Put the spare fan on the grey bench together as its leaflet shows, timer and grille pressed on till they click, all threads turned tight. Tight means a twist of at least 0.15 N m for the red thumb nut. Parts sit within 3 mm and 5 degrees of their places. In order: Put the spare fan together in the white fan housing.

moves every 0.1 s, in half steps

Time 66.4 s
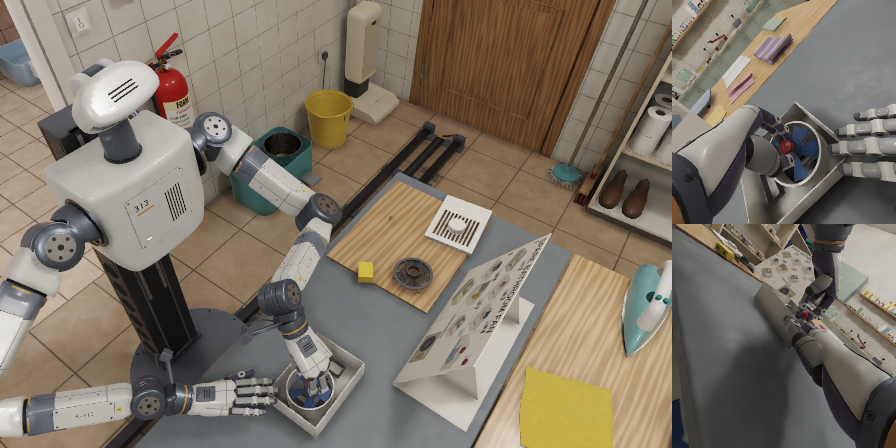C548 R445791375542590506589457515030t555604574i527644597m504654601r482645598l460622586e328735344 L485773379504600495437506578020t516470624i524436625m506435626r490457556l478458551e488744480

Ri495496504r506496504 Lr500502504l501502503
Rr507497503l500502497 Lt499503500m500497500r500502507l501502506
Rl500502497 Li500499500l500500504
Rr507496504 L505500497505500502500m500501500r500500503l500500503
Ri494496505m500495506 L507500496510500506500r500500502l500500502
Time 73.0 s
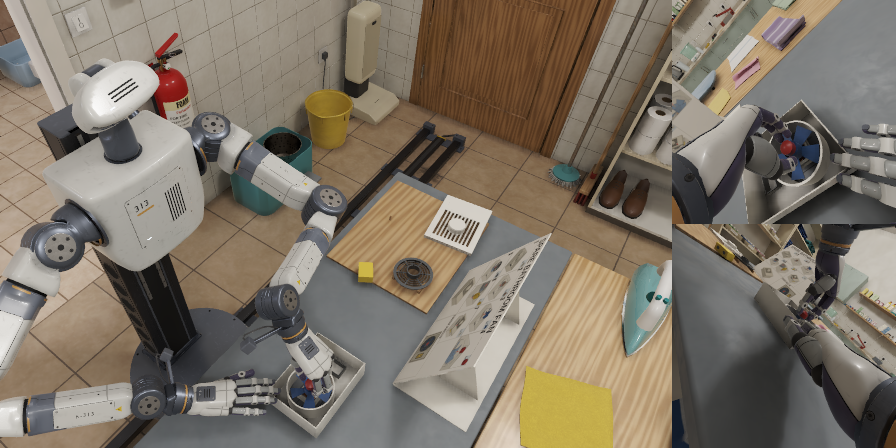C548 R445791375542591506589458514029t555604574i526644597m504653602r483645597l460622586e328735344 L486772379500600499420501560030t515476625i524431625m506431626r490460566l478461560e492733476

L504502498503386501500
Ri495496504m500494507l500501498 L502504499503388501500t500497500i500503500m500503500
Rm500493508r506499502l500502497 L499502498504412498500t500494500i500505500m500506500e449496427
L500504500504446500500i500505500
Rr506497504l500502498 L503502501503478501500t500495500i500505500m500506500e492484480
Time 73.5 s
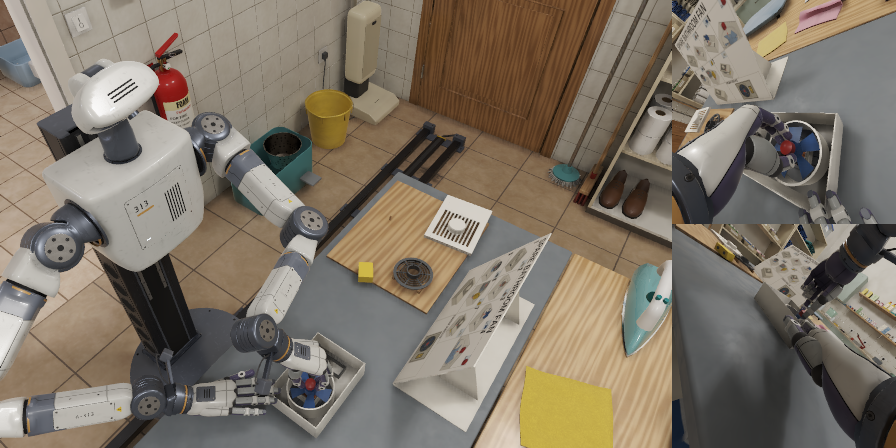C548 R445791375542590507589457514030t555604574i526644596m504654601r483645597l461622586e328735344 L485772379500600499400500492020t515471625i524436625m506436626r490460566l478461560e480734458

Ri495495505r506498503 L503502501503496501500t500495500i500505500m500506500
L503502501502506499500t499500500i500505500m500501500e509486504
Rr506498502l499501498 L502504499500512500500t500498499i500502500m500502499
Rr506495505 L502504499500542500500t500493498i499503499m500504498
Rl499500500 L502504499501582502500t501487496i499504498m500506497r500500497l501499498
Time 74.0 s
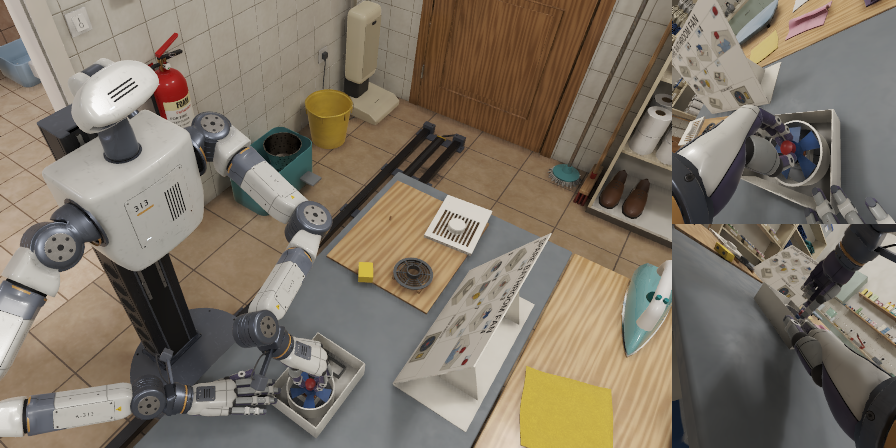C548 R445791375542590506589457514029t555604574i526643597m504653602r483645598l460624584e328735344 L486772379501600500401501512017t516470625i524438626m506439626r490460566l478461560e483732460

Rr506498502l500499501 L502502499501610502500t500487497i499506498m500506498e562488585
Rr506499500 L502502499501616502500t500487497m500506498r500500497l501499497
L502502499500620500500i499507498r500500497l501500497
R500516500i496496504 L502502499500620500500
Rr506498502 L502502499498610501500r500500497l500500498
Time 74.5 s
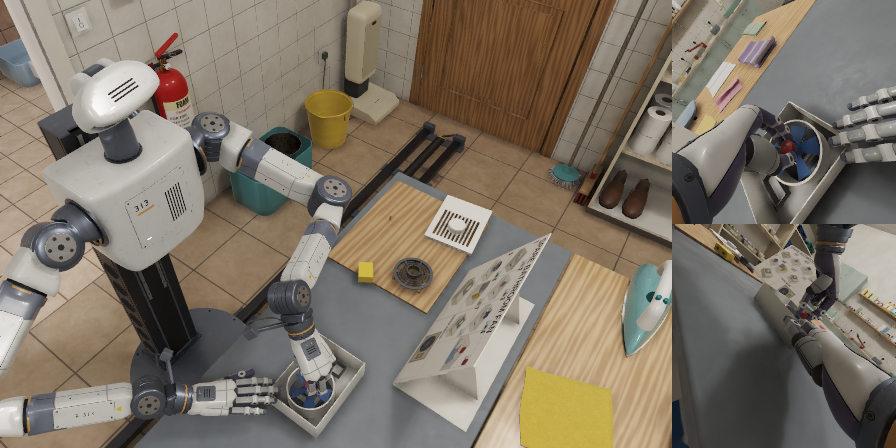C548 R445791375542590507589457514029t555604574i526643597m504653602r483645597l460623585e328735344 L485772379501600501458500591015t516469625i524438626m506439626r490460561l479460555e496729480

Rr506499502 L504502498499602503500m500507497r500499497l500500498
Ri496496505 L504502498499594503500
Rm499494507 L504502498499592503500r500499497l500499498
L501502497499592503500
Ri496496504r505499501 L501502497500594500500
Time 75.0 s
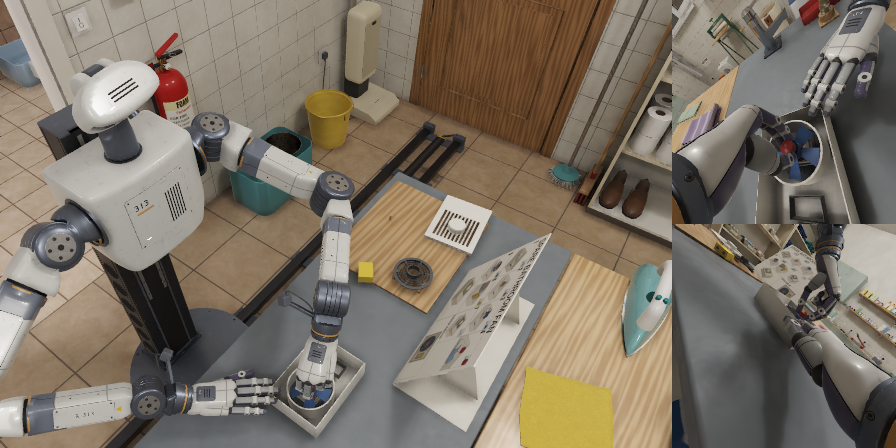C548 R445791375542590506589457514030t555604574i526643597m504654601r483645598l460623585e328735344 L486772379500600500537500593015t516469625i524439625m506439625r490459557l478459553e497727483

Ri496497503m499493507r505499500 L502502499500598500500r500499499l500499498
Rm499492508 L502502499500602500500
Rm499493507 L501502497501602502500e455470404
Rm499493507r505498502 L503502496500596500500t499487496m500506498r499499499
Rr505499501 L502500499500562500500
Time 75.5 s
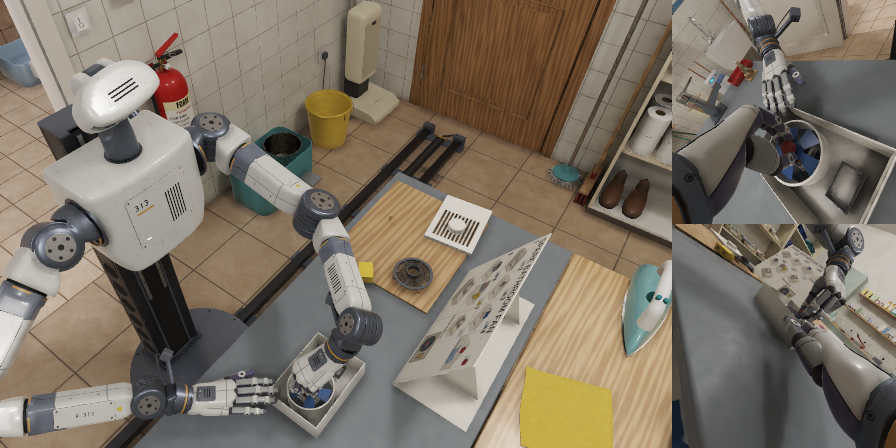C548 R445791375542590506589457514029t555604574i526644597m504653602r483645597l460623585e328735344 L486772379500600500594500534015t516469625i524439625m506439625r490458556l478458551e487723462

Rm499493507 L502500499500526500500
Rm499493508
Rm499494507
Ri497496504m499493508
Rm499493508 L501502497502498499500t500494498i499503499m500503499
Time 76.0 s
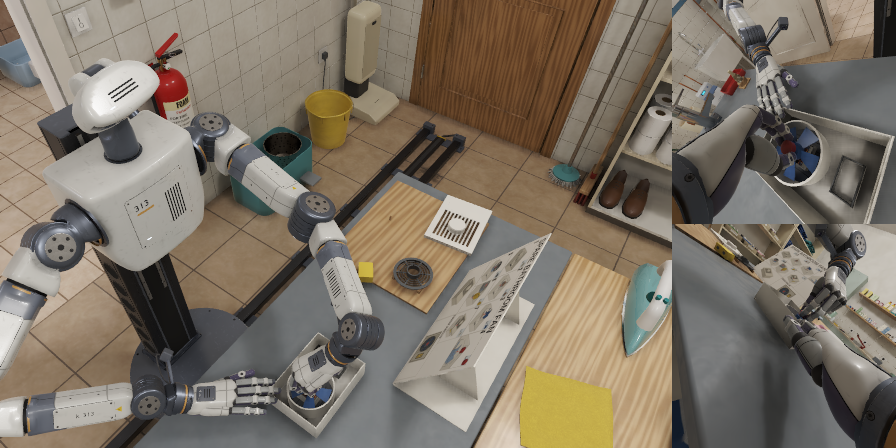C548 R445791375542590507589457514029t555604574i526643597m504654601r483645597l460623585e328735344 L486772379500600500596500529015t516469625i524439625m506439626r490458556l478458551e485722458

L502500499502494499500t501500500i500501500m500501500
Rr505500502 L500500500502488499500t500502500i500498500m500498500
L503502501500478500500t500504500i500496500m500495500
Rr505498503 L504502498500456500500t499506500i500492500m500491500r500501502l500501501
L504502500500422500500i500493500m500493500r501503503l501503503
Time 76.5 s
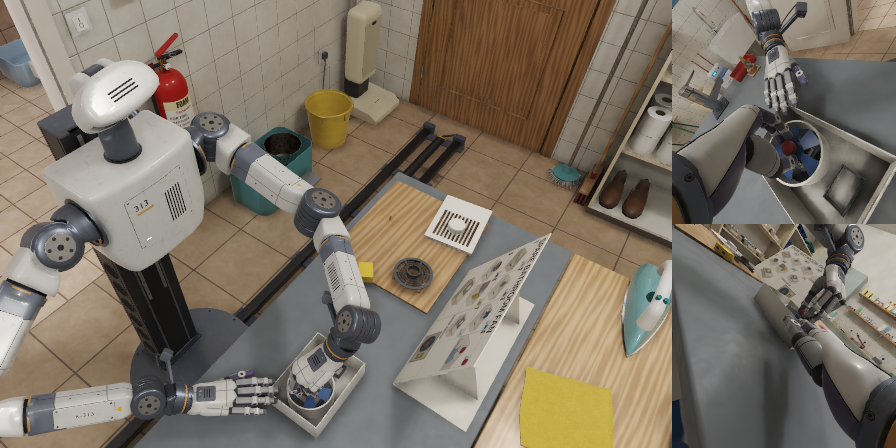C548 R445791375542590506589457514030t555604574i527643597m504654601r483645598l460623585e328735344 L486772379500600501586499551027t516475625i525433626m506432626r490458557l478459551e488723464

Rr505497503 L503502501500402500500t499502500i499496500r500502506l501502505e550518600
R500516500r505498502 L501502502498400501500r500501504
Rm500493508r505500500 L499500498498406501500r500500503
Rr505499501 L501500497498408501500m500501500r500500502l500499503
Rm500493507 L501502497498410501500r500500502
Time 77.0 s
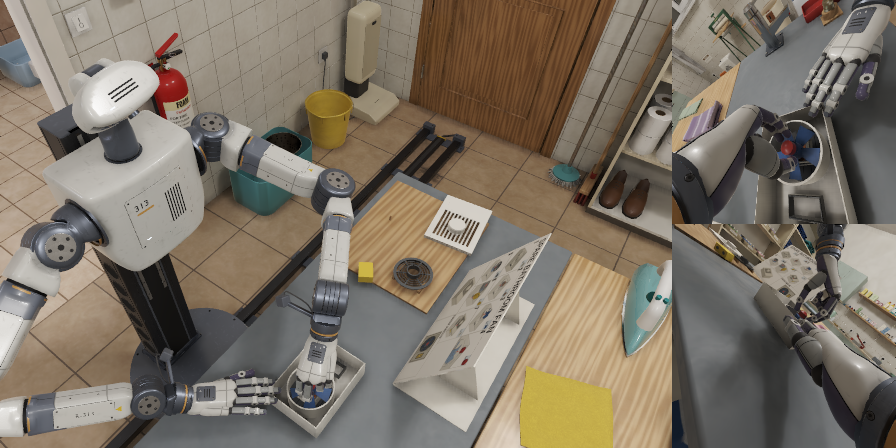C548 R445791375542590506589457514030t555604574i527643597m505655601r483645598l460623585e328735344 L486772379500600501520499598031t515476625i524430626m506430626r490460562l478460557e498725483

Ri497497504m499494507r505500500 L502502499498410501500r500500502l500500503
Rm499493507 L502502499500408500500r500500502
Rm499492508 L504502498500404500500r500500502
Ri497497503 L501502497500396500500r500500502
Ri497498502r504500500 L501502497500392500500
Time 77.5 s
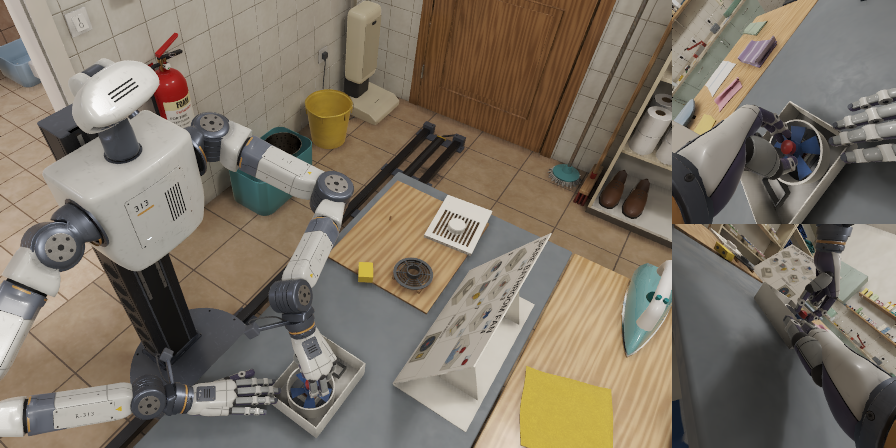C548 R445791375542590506589457514029t555604574i527643597m505653602r483645598l460623585e328735344 L485772379499600500441500580030t515476625i524430626m506431626r490460566l478461559e497725481

L503502496500388500500
Ri497497503 L503502496500386500500
L502502499503386501500e441510409
L502504499503398501500t500493500i500506500m500506500
L502504499503430501500
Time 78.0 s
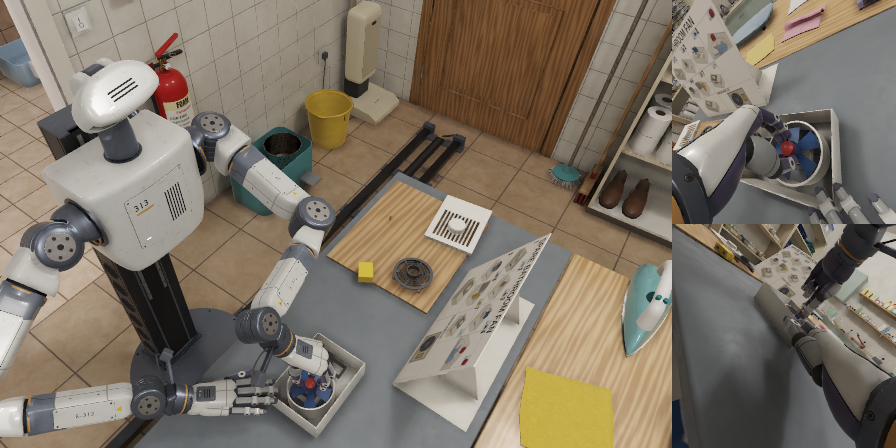C548 R445791375542591506589458514029t555604574i527644596m505653602r483645597l460623585e328735344 L486772379499600498400499501025t515473625i524433626m506434626r490460566l478461559e485729462

L500504500503464501500i500506500m500506500
Ri496497504 Lt500494500i500506500m500506500
L503502501502500499500t500499499i500506500m500502499
L502502499502508499500i500506500m500501499
Ri497498502 L502504499502526499500t500493498i500502499m500504498
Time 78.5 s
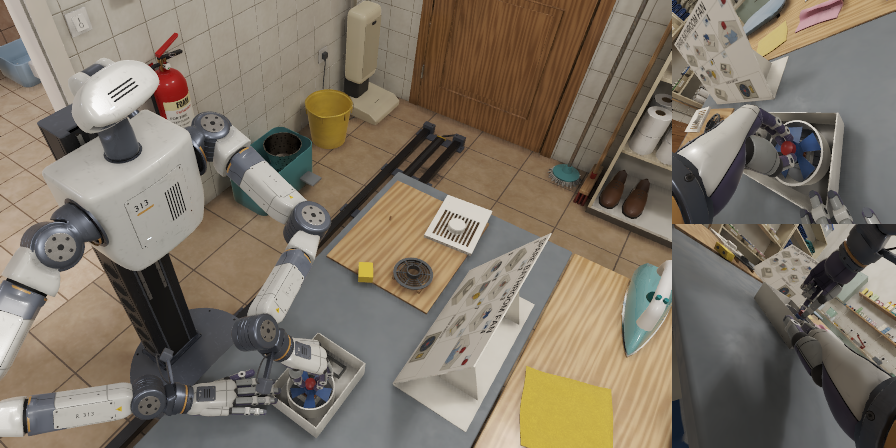C548 R445791375542591506589457514029t555604574i527644597m505653602r483645597l460623585e328735344 L486772379500600499400500496018t515471625i524440626m506437626r490460566l478461559e482730458

L502502499501562502500t500487497i499502498m500506498r500499498l501500498e540492547
Rm498493508 L502502499501596502500i499503498r500500497
Ri496497503 L503502501500614500500i499505498m499507498l501499497e560486590
Rr504499500 L503502501500620500500t500488496i499506498r500500497
L503502501501620502500t500487496m499508497r500500497l500500498
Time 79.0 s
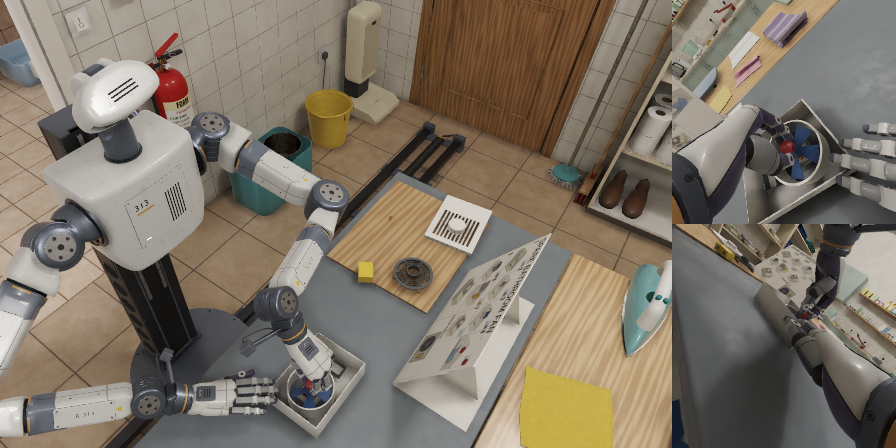C548 R445791375542591506589458514030t555604574i527643597m504654601r482645597l460623585e328735344 L485772379500600501432499574015t516469624i524439625m506438626r490460562l479460556e494727475

Ri497497503m499492509 L502502499499616503500i499506498l500500498e533482568
L502500499499606503500i499507498r500500497l500500498e526470545
Rr504500499 L504500500498596501500t499487496l500499498
Rm499491510 L504500498498590501500r500499497l500499498
Rr504501499 L504500498499588503500
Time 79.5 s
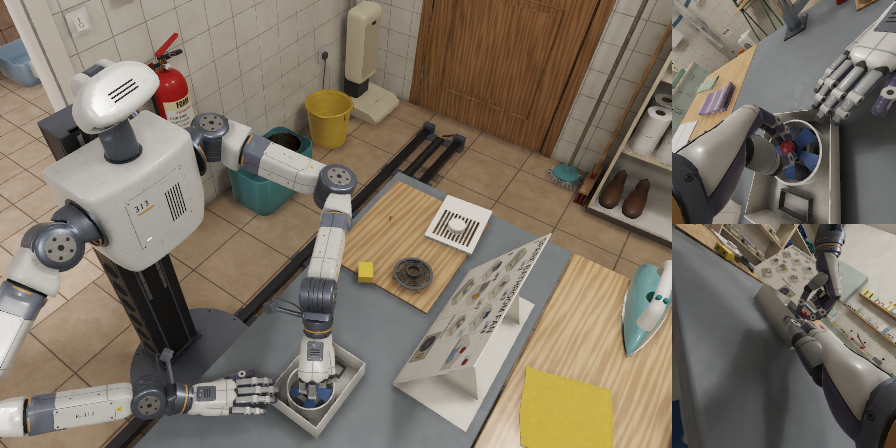C548 R445791375542590506589457515030t555604574i526643597m504655601r483644596l460623585e328735344 L485772379501600501512499599015t516468624i524439625m506438626r490459558l478459553e499723484

Rr503503498 L504500498499588503500r500499498l500499498
Rm499490510 L503500496499592503500
Rr503501500 L503500496501596502500
Rr504499502 L501502497500600500500t498487496r500499499
Ri497497504 L502502499500604500500
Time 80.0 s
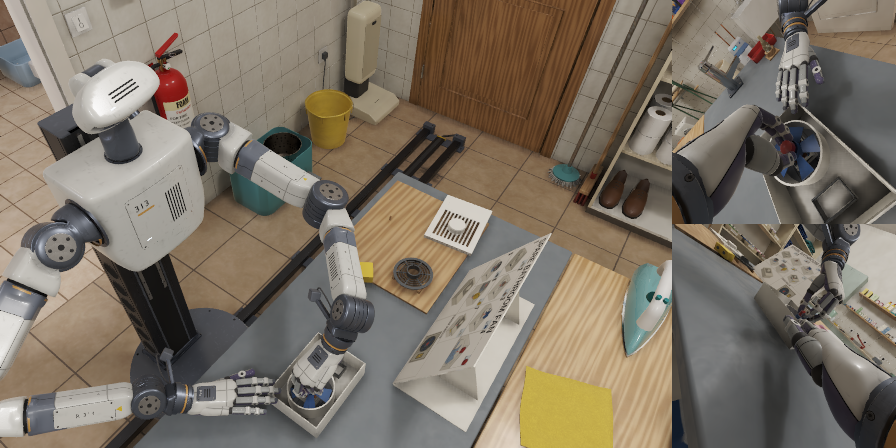C548 R445791375542591506589457514029t555604574i526643597m504653602r482645598l460623585e328735344 L486772379500600500581499558015t516468624i524439625m506438626r490458557l478458551e493725472

L502502499500592500500
Rr504499501 L501500497500554500500m501507497r499499499
Ri497497503m500492508r504498501 L501500497502520499500
Ri497498502 Lt498489497i499505499m500506498
Rr503499500 Lt498491498i499504499m500505498r500499500
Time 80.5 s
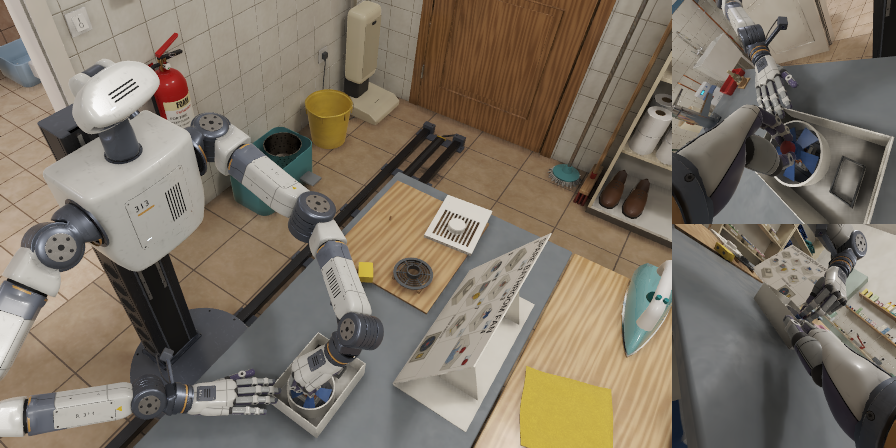C548 R445791375542590506589457515029t555604574i527643597m504652603r482644597l460623585e328735344 L486772379500600500596500529015t515469624i524439625m506437626r490457556l478458551e485722458

Rr504499501
Rr504498502 Lt499492498i499503499m500505498
L502502499500498500500t500496499i500501499m500502499
L502502499500492500500t500501500i500499500m500499500r500501500e509496513
L503502501501484502500t500503500i500497500m500497500
L504502498501474502500t500504500i500495500m500495500
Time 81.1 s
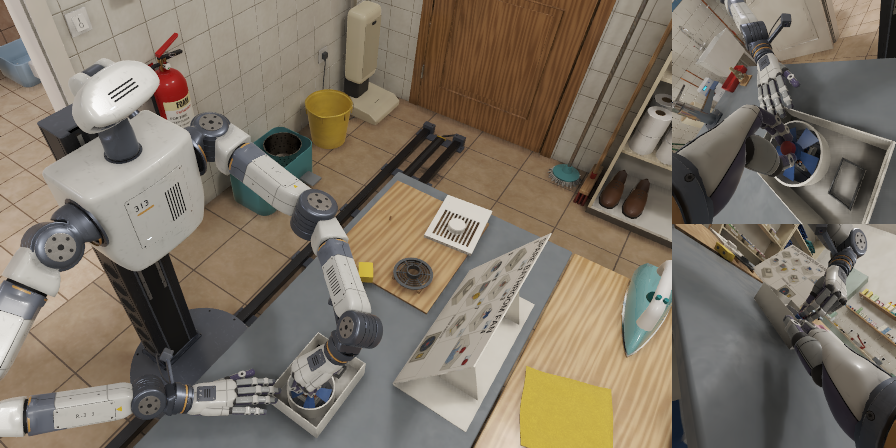C548 R445791375542591506589457515029t555604574i527643597m504652603r482645597l460623585e328735344 L486772379500600501594499534019t515471625i524438625m507436626r490458556l478458551e487721460

Ri498498502m499493507 L504504498500446500500t500506499i500492500m500493499r500502502l501502502
L504502498499414498500i500494500m500496499r500502506l500501502
L503502501498400501500t500502500r500501506l501502506e550512600
Rm499493508r503499503 L501500502496402502500r500500504
L500502500498406501500r500500502l500501503
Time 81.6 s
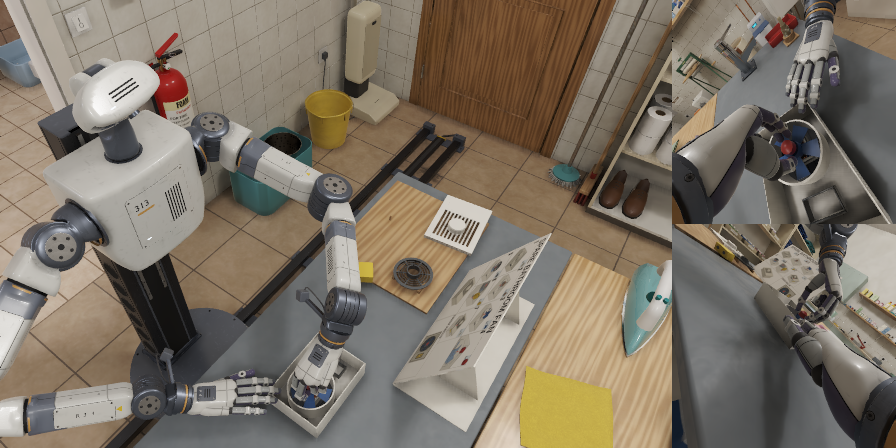C548 R445791375542591506589457514029t555604574i527643597m504653602r483645597l460623585e328735344 L486772379500600501552499585031t515476624i524431625m507430625r490460562l479460556e496724479

Rm499493508r503499502 L499502498498412501500r500500502l500500502
Rm499493508 L501500497498412501500r500500502l500500502e510492524
Rr503500500 L502502499498412501500r500500502
L501502497500410500500r500500502
Rm499493508 L501502497501408502500l500500501
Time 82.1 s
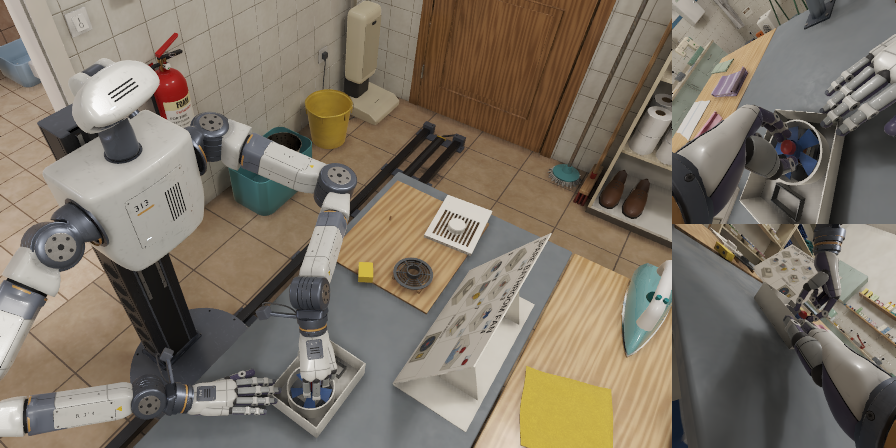C548 R445791375542591506589458514030t555604574i527643597m504654601r483644599l460623585e328735344 L486772380500600500478500598030t515476625i524431625m507430625r490460565l479461559e499722484

L501502497501400502500
Rm499492509r503501499 L501502497500390500500e471510436
Rm499491509 L503502496500386500500
Rr503501498 L504502498502388499500
Ri497498503 L502504499503388501500
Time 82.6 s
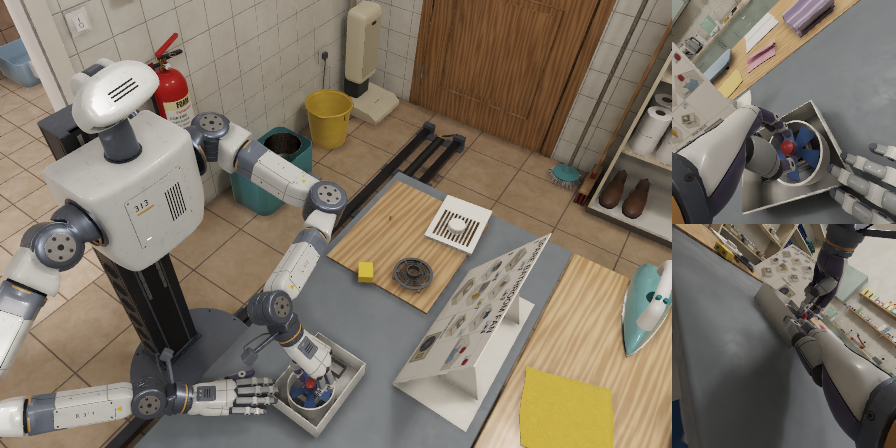C548 R445791375542591506589458514030t555604574i527644596m504654601r482645598l460623585e328735344 L486772379499600499409500542030t515476625i524431625m507430625r490460566l478461560e491726469

L500502500502400499500t500494500i500505500m500504500e442510419
L500502500504434498500
Ri497499501r503501497 L502502499504466500500t500494500i500505500m500504500
Ri497498502r503501497 Lt500495500i500505500m500504500
Rr503501496 L503502501501502502500t500500499i500505500m500504501
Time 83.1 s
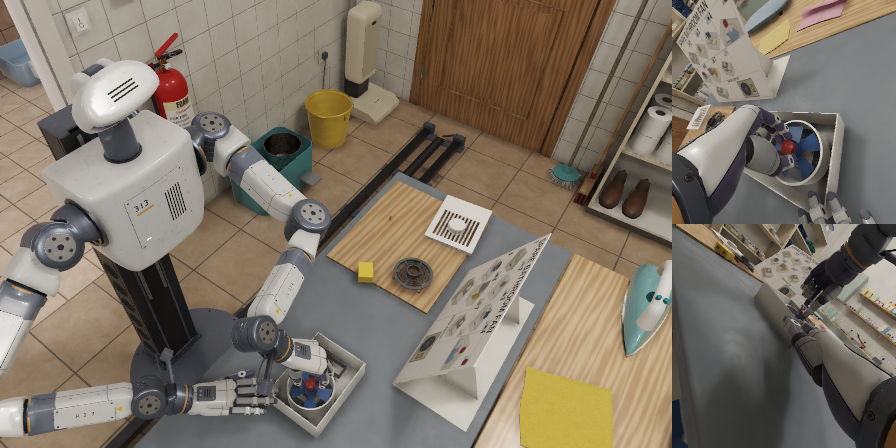C548 R445791375542591506589458515029t555604574i527644597m504653602r482644599l460623585e328735344 L486772379500600499400500492020t515470625i524436626m507435625r490460566l478461560e482727457

Ri498498501r502502495 L503504501500510500500i500505500m500504501
Rr502503494 L502504499500528500500t500496499i500502500m499500500
Ri497497502r502503494 L501502497500566500500t500489498i499502499m499501498r500500499l501500499e540488547
Ri497496504r503501498 L502502499500600500500t501485497i499505498m500503498r500500497l501500497
Rr502500500 L503502501500614500500i499506497m500505497
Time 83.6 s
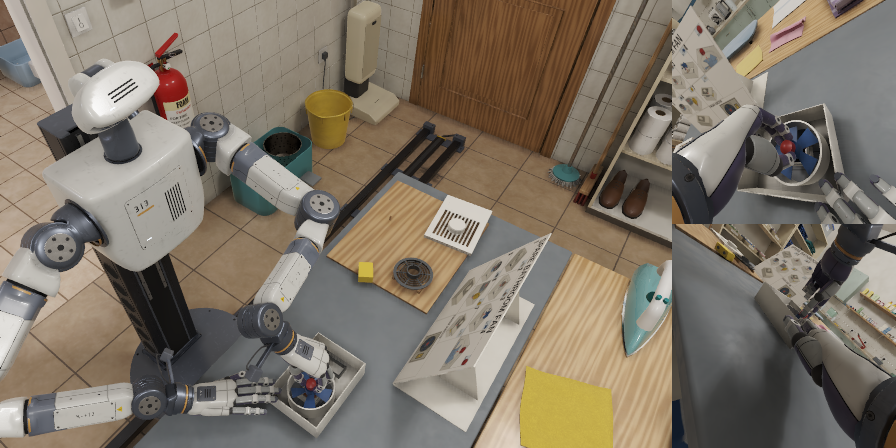C548 R445791375542591507589458515029t555604574i526644596m504653602r483647592l460623585e328735344 L486772379500600500405500532016t516468624i524437626m506436625r490460565l479461559e489726466

R499516498i498497504m500492509r502499502 L503502501501618502500t500488497i499507498m500506498r500500497e551486589
Rr501499503 L503502501501620502500r500500497l501500498
L502500499500614500500l501500498e531478565
Ri498497504r501498503 L504500498498602501500r500500497l500500498e522472543
Rr501498503 L504500498498592501500t499489497r500500497l500500498
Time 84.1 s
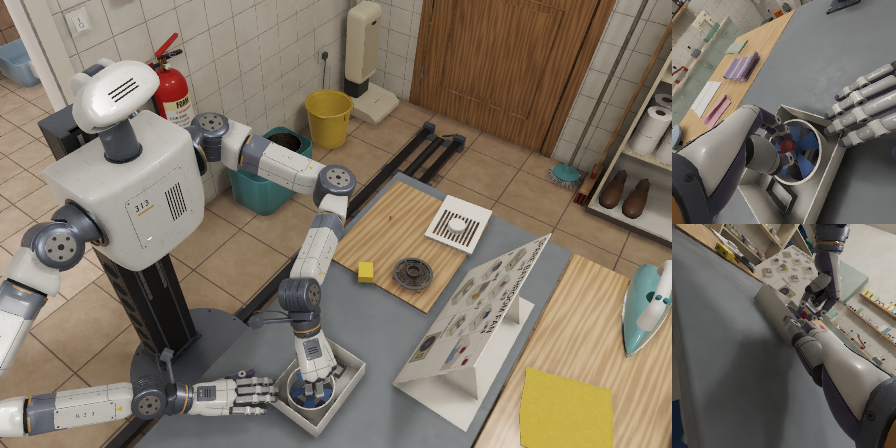C548 R445791375542590506589457515029t555604574i526643597m504654602r483647594l460623585e328735344 L485773380500600501475499597015t516467624i524438626m506437625r490460561l479461555e499721483

Rm501492509r501498503 L504500498498588501500
Ri499497503r501498504 L503500496499584503500r500499497l500499498
Rr501497504 L503502496499584503500
Rm500493508r500498503 L503502496500588500500
Rr501497504 L503500496500594500500r499499499l500499499
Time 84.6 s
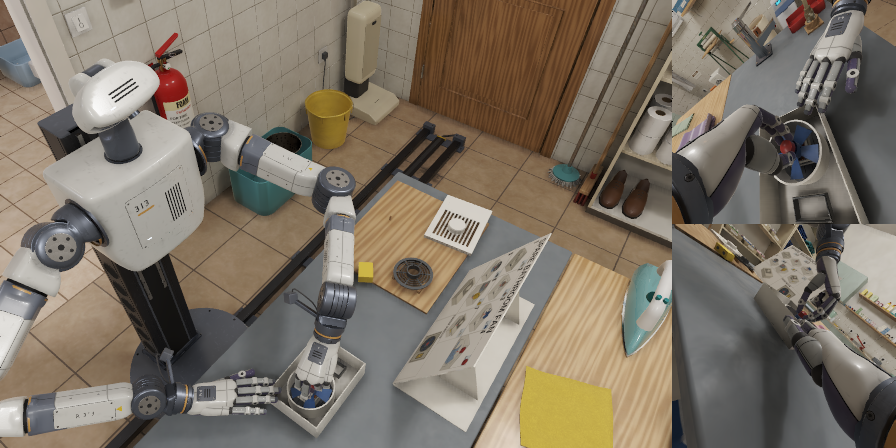C548 R445791375542590506589457515030t555604574i527643597m504654601r483647595l460623585e328735344 L486772380500600501547499588015t515468625i524438626m506437625r490459557l479460552e497723480

Rm500493507r501497504 L501500497500600500500
R499516498r501496504 L501502497500602500500
Ri498498503r501496504 L501502497500594500500r500498499l500499499
Rm500492508 L499500498501558502500
L499500498502524499500
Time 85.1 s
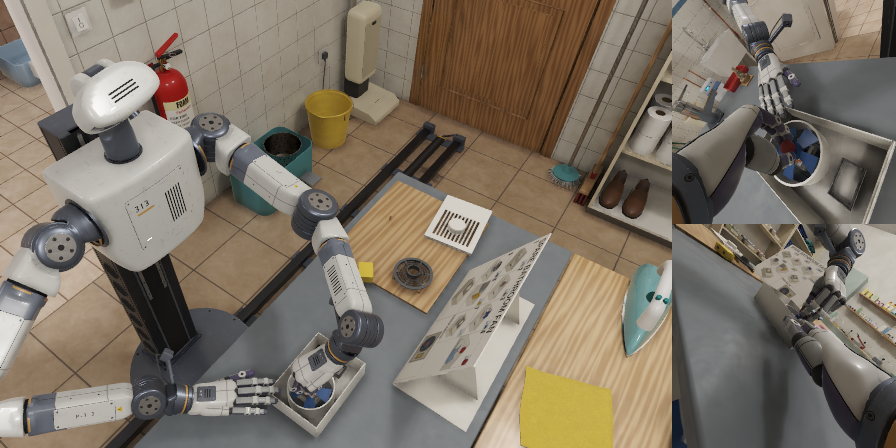C548 R445791375542590506589457515029t555604574i527644597m505653602r482645597l460623585e328735344 L486772379499600499595501531015t515468625i524438626m506437625r490457556l478458551e486721459

Rr502497503
Ri498497503
Ri498497503m500492508 L502502499
Rr503497504 Lt499489497m500505498
Ri498498502 L502502499501498502500t499495499i499503499m500502499
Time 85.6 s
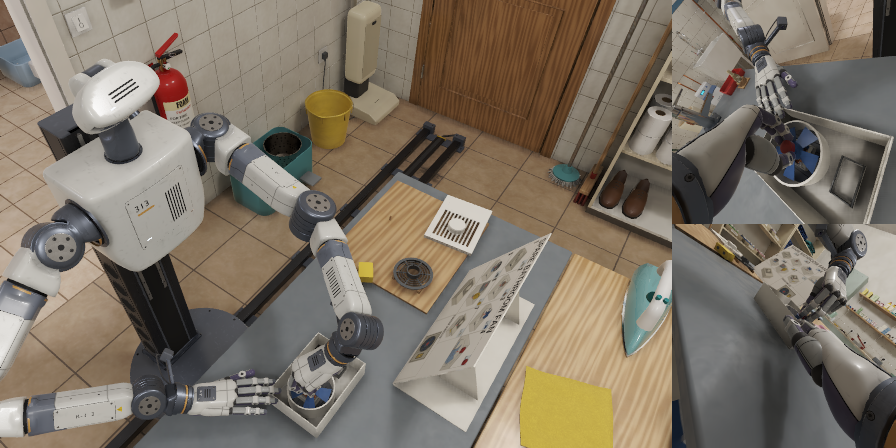C548 R445791375542590506589457515028t555604574i527643597m505652603r482644597l460623585e328735344 L486772379500600500596500529015t515468625i524438626m506437625r490457556l478458551e485721459

Rm499494507 L502502499501494502500t500501500i500499500m500499500
Rr503498503 L502504499501486502500t500502500i500497500m500498500e512498514
Ri497498502 L501502497500478500500t500504500i500495500m500495500
L504502498500452500500t500506500i500492500m500493500r500502502l500501502
Ri497498502r503497503 L504504498500420500500t500506499i500495500m500496500r500501504
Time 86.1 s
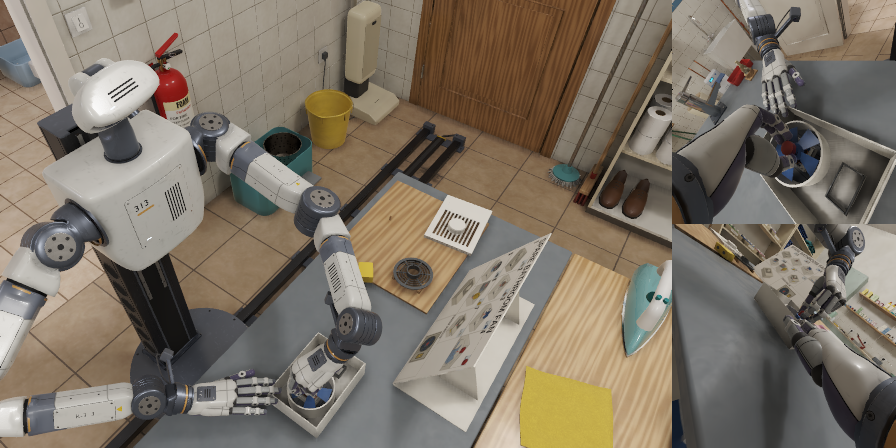C548 R445791375542590506589457515029t555604574i527643597m505654602r482645598l460623585e328735344 L485772379500600501589500545025t515473625i524433626m506432625r490457556l478458551e489722464

Rr503496504 L504502500500400500500r500502507l501502506
Ri497498502r503496503 L501502502498400501500t500501500l501501503e543494588
Rr504498501 L500500500498406501500r500500504l501502504
L499500498498412501500t500499500r500500502l501501503
Rm499493507r504497503 L501502497498414501500r500500502e513488529
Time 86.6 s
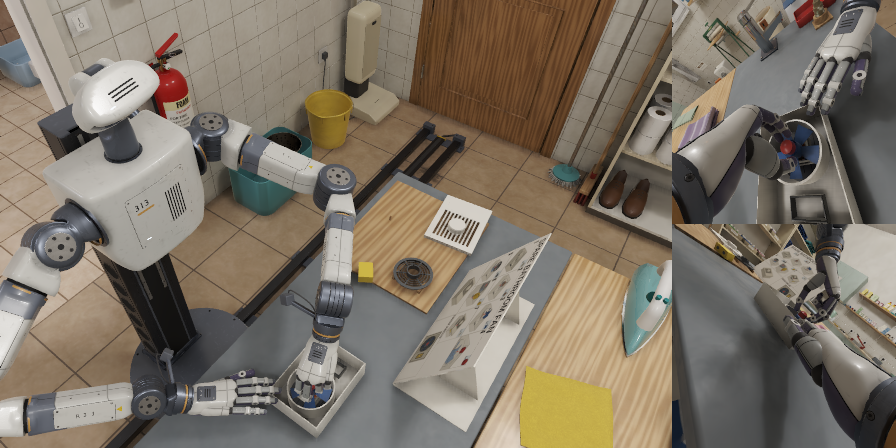C548 R445791375542590506589457515029t555604574i527643597m505653602r482644597l460623585e328735344 L486773379500600501527499596031t515476625i524431626m506431625r490459563l479461557e499720483

L502502499498416501500r500500502l500500502
Rr504497504 L502502499498416501500r500500502
L501500497500412500500r500501501l500500501
L501502497501404502500r500501501
Rr504498503 L501502497500394500500
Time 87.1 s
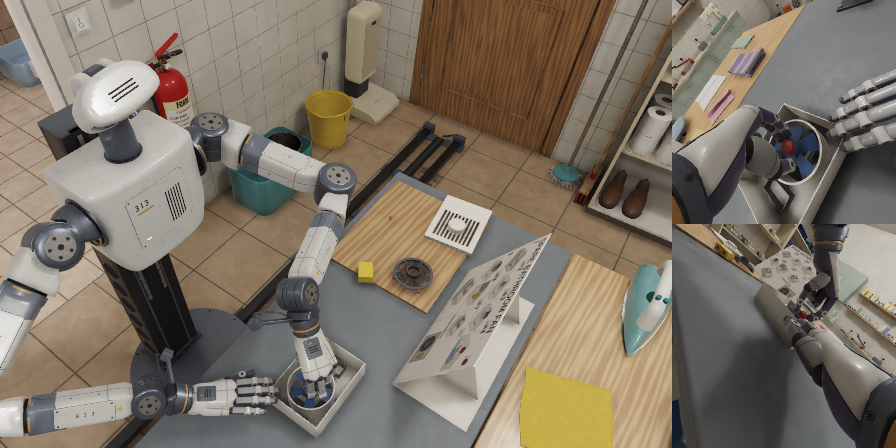C548 R445791375542591506589458515029t555604574i527643597m505653602r482645598l460623585e328735344 L486772380499600500453500588030t515476624i524431626m506431625r490460566l479461559e498720481

L503502496500390500500e466514430
L503502496502388499500
Rm498494507r504498502 L503502496503386501500e446510409
Ri496498503r504499501 L501504497503390501500t500496500i500506500m501505500
L500502500502418499500
